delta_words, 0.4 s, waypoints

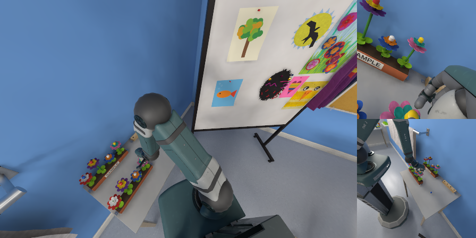R -247 772 334, -9 99 -7, -72 -2 70, 9, tips 18 29 107, 18 62 108, 7 44 63. Base. Camera 962, 0 74 67, 100 0 0

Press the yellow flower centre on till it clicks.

R up 2 tipnear 2 cw 2 close 1t500501500i500501500m500499509 B500500500
